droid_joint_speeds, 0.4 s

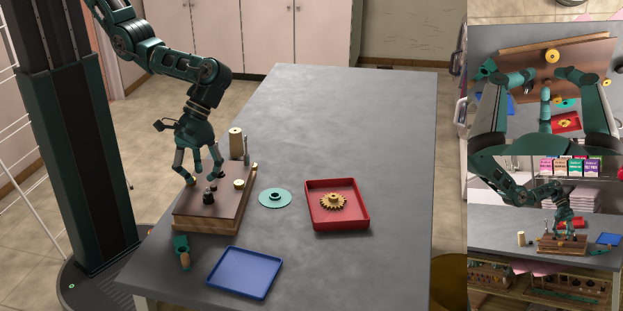R joints -4 33 55 -39 -97 -79, 545 -33 95, 0 0 -100, 14 99 0, 36, tips 0 -26 152, 23 13 152, -23 13 152. Torso joints 821. Base. Camera 1318 -664 747, -61 59 -52, 73 68 -7

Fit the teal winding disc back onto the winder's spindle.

[-0.01, -0.11, 0.20, -0.01, -0.08, -0.05, 0.76, 0.000, 0.000, 0.000, 0.000, 0.000, 0.000, 0.000, 0.000, 0.000, 0.000, 0.022, 0.000, 0.000]
